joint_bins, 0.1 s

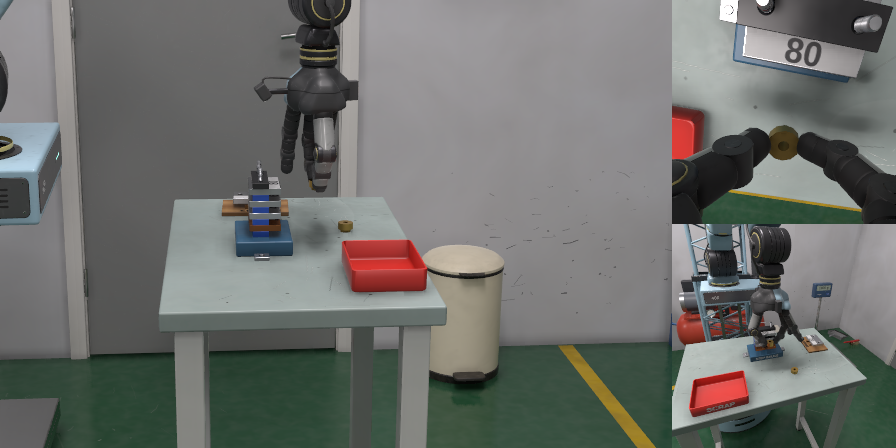R joints -7 22 4 121 -2 38 -84, 589 95 118, -1 0 -100, -10 100 0, 19, tips 0 -22 176, 30 94 176, 0 20 177, -30 102 174. Torso joints 499. Camera 361 -1657 533, 14 95 -27, 99 -14 1

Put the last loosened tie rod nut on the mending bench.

121 133 120 124 134 127 152 6 128 128 128 128 128 128 128 128 128 128 128 128 128
